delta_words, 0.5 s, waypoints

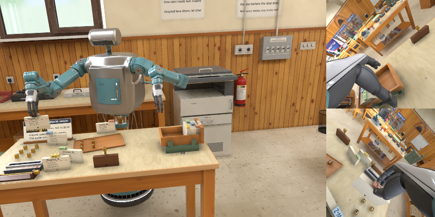R -741 399 1294, 0 100 -1, 18 -1 -98, 13, tips 15 33 124, 21 61 125, 4 61 125. L -50 412 1348, 0 100 0, -20 0 98, 96, tips 15 12 123, 21 -106 124, 4 -106 125. Base. Camera 631, -1 30 96, 100 5 0

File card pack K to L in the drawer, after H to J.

R right 70 up 20 ccw 22 close 12t501519493i499487495m500494497 L right 0 B500501500
